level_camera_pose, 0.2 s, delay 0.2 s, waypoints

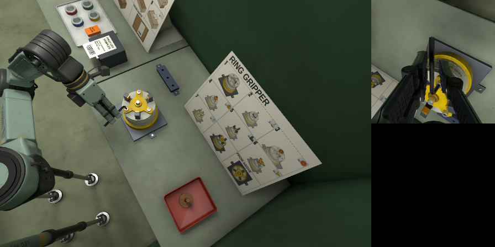R -175 611 252, 37 90 -23, -69 43 59, 16. Base. Camera 760, 10 93 35, 99 -11 0
R456653313537590477431543559016 B500500500

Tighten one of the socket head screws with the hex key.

R457653312506600507423501564016 B500500499
